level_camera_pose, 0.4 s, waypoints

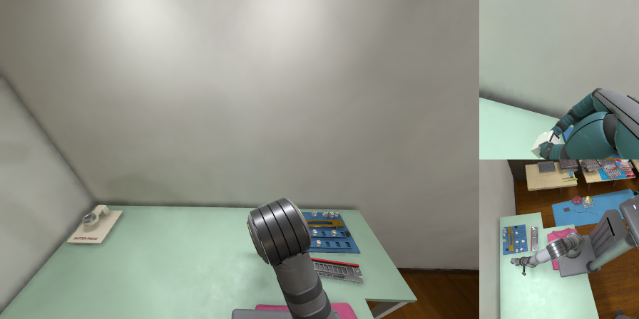R 146 683 473, -2 94 33, 56 -26 78, 3, tips 13 28 104, 13 51 105, 6 37 56. Base. Camera 1576, 0 58 81, 100 0 0
R536671368498594533556474578003t500500500i500500500m500500500 B500500500

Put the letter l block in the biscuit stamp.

R546669367502588548578468554000t501510497i502491497m500501497
